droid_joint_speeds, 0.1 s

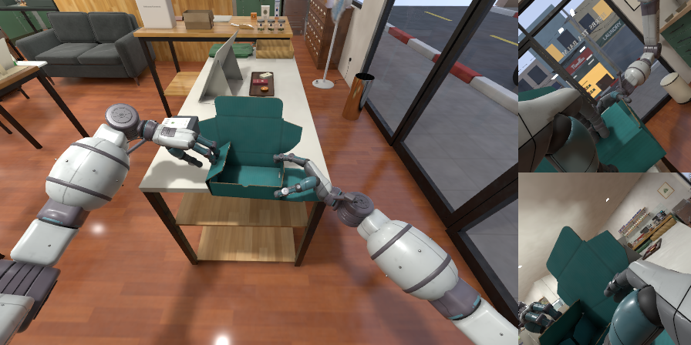R joints 39 41 -31 106 137 -18 -21, 674 -67 873, 5 99 -12, 97 -2 26, 110, tips 21 -8 153, 30 123 155, 6 123 154. L joints 62 37 -21 90 107 -84 -77, 713 179 900, 11 -50 -86, 17 86 -48, 45, tips 21 -25 153, 30 -90 154, 6 -91 155. Torso joints 421. Base. Head 0 47. Camera 220 0 1373, 68 0 -73, 0 -100 0

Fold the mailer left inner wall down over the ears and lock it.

[0.00, 0.00, 0.00, 0.01, 0.00, 0.01, 0.00, 0.20, 0.000, 0.031, 0.010, 0.000, -0.030, 0.015, 0.020, 0.002, 0.008, 0.05, -0.04, -0.19, 0.18, -0.32, 0.13, 0.20, 0.61, 0.000, 0.000, 0.000, 0.000, 0.000, 0.000, 0.000, 0.000, 0.000, 0.000, 0.000, 0.000, 0.00, 0.00, 0.00]
